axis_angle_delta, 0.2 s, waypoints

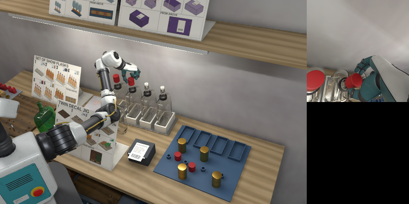R 440 -693 306, -1 0 -100, 11 -99 0, 43, tips 15 18 124, 24 76 125, 6 76 125, -10 40 64, -22 39 57. Base. Camera -881 -137 1328, 68 -35 -65, -52 -85 -8

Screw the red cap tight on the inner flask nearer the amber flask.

position: 0.0 0.0 0.1; rotation: 0.02 -0.01 1.00 26.0; gripper: 4.3; thumb: 0.0 -0.1 0.0; index: 0.0 0.0 0.0; middle: 0.0 -0.1 0.0; ring: 0.0 0.0 0.1; little: 0.0 0.0 0.1
base: 0.0 0.0 0.0
